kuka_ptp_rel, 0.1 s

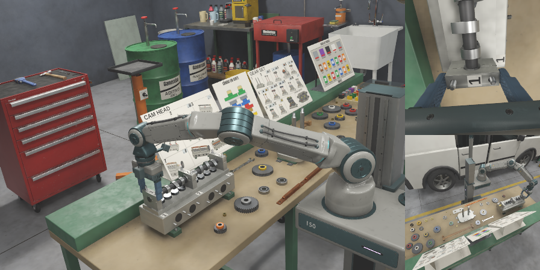R joints 34 62 -49 61 44 74 -80, 429 -549 162, 0 0 -100, -3 100 0, 78. Torso joints 568. Base. Camera 1139 510 906, -62 -67 -40, -70 71 -9

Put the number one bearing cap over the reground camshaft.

GRIP(88.5)
